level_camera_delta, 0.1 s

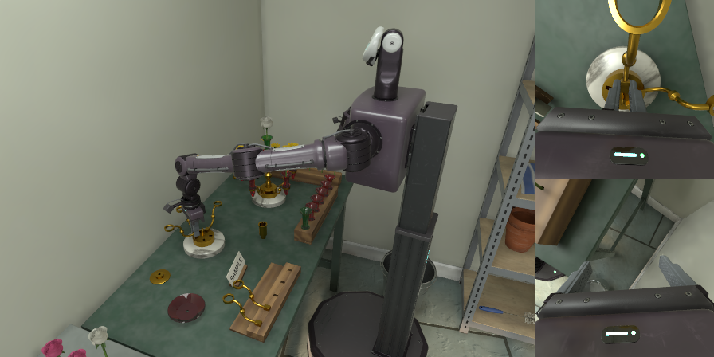R 342 895 1792, -36 93 -10, -26 0 97, 110. L -297 906 1155, 0 100 0, -52 0 86, 13. Base. Camera 984, -1 51 86, 100 3 0

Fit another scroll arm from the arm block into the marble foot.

R500500500 L500510500500500500494 B500500500
